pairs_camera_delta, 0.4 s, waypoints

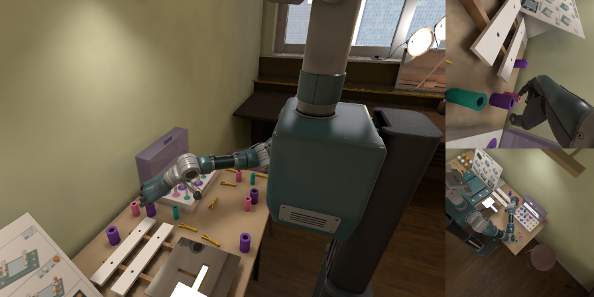R -279 196 898, -52 41 75, -64 38 -66, 29, tips 15 16 124, 15 78 126, 6 43 74, -10 40 66, -21 39 59. Base. Camera 687, -1 -87 -49

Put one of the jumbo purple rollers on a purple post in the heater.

position x=+0 y=+8 z=+5 rotation rx=-0.1 ry=-0.4 rz=-0.3 grip=-1 thumb thumb_x=+0 thumb_y=+2 thumb_z=+0 index index_x=+0 index_y=-2 index_z=+0 middle middle_x=+0 middle_y=+0 middle_z=+0 ring ring_x=+0 ring_y=+0 ring_z=+0 little little_x=+0 little_y=+0 little_z=-1 | base forward=+0 left=+0 turn_left=+0.0
